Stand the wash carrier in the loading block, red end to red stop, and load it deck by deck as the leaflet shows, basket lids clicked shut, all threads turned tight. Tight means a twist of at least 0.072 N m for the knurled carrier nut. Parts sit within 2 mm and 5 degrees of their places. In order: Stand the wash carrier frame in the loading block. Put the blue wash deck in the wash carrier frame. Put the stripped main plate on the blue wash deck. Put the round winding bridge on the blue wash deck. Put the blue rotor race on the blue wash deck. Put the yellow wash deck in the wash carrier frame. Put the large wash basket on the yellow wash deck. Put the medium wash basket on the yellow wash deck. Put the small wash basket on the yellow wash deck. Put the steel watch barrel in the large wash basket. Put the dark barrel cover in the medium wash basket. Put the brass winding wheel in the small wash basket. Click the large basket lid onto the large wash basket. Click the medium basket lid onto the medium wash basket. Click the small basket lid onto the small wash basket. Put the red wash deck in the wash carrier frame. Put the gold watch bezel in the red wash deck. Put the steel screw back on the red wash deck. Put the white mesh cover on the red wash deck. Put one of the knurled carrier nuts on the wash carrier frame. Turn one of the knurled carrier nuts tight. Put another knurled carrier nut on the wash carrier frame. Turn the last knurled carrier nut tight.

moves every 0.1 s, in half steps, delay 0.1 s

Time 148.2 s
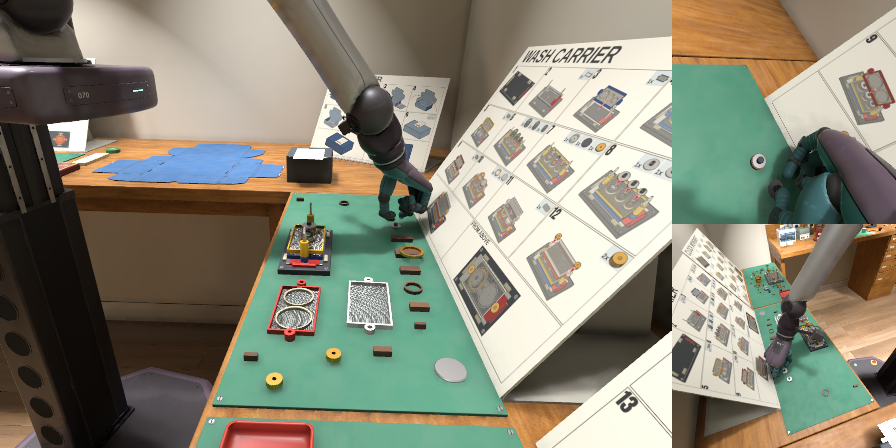C523 R531573426493600495585509552003t517533606i518561608m507544574r490540566l479539560e459448409

hold
hold
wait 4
R497496497
hold
hold
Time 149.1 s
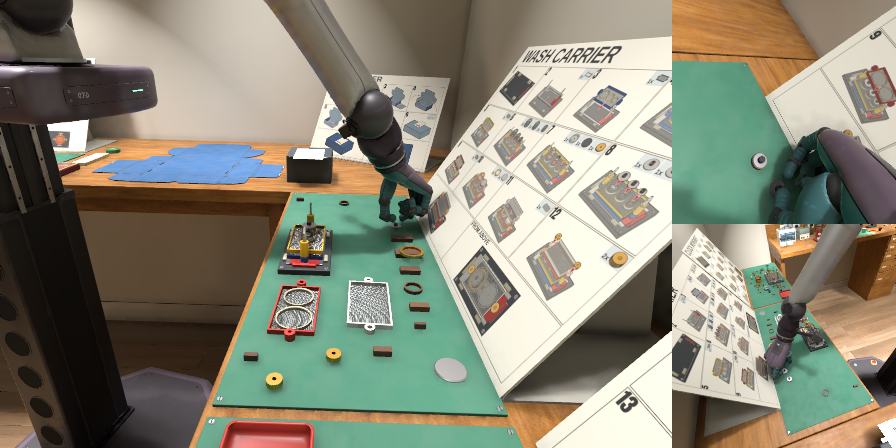C523 R531574426493600495585509552003t517533606i518561608m507544574r490540566l479539560e460449408

hold
R497502497
R497506497500502500500
R497510497
R497510497502502501500
hold
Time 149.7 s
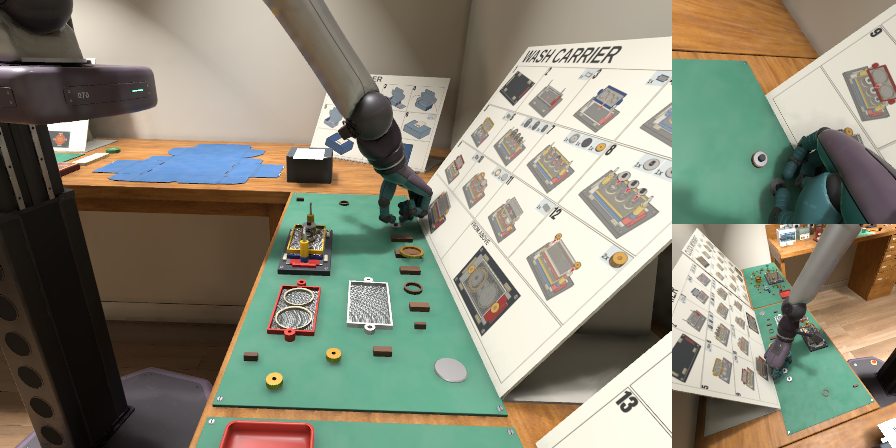C523 R531574426493600495586509551003t517533606i518561608m507544574r490540566l479539560e460450408

hold
R498500499
Rt500504501i500495500
hold
Rt500504500i500495500
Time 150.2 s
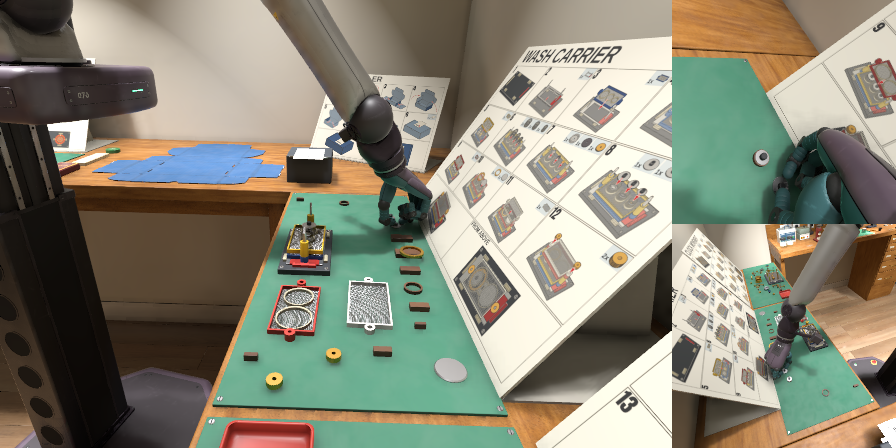C523 R531576426492600496586509551003t517534606i518560608m507544574r490540566l479539560e460451408

Rt500498500i500495500
Ri501495500
Rt500500499i500498499m500500499
Rt501504498i501499498m500500497r500500497l500500497
Ri500500498
